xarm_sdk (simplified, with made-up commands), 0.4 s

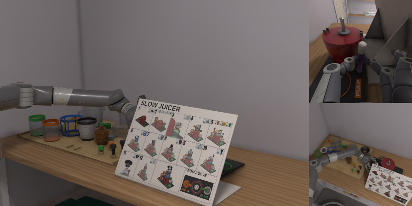R 740 -224 107, 5 -92 -38, -100 -6 1, 8, tips 0 -16 175, 30 95 176, 0 15 177, -30 95 176. Base. Camera -353 -1334 595, 68 70 -22, 72 -70 -2
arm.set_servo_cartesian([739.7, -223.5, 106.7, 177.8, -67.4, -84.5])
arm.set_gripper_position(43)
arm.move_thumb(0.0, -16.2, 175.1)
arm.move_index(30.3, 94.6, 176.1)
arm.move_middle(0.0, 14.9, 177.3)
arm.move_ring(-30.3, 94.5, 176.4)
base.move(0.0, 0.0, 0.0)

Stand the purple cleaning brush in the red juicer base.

arm.set_servo_cartesian([741.4, -233.7, 104.4, 177.8, -67.4, -84.0])
arm.set_gripper_position(0)
arm.move_thumb(0.0, -11.2, 173.2)
arm.move_index(30.3, 93.6, 177.1)
arm.move_middle(0.0, 4.9, 173.3)
arm.move_ring(-30.3, 93.9, 176.9)
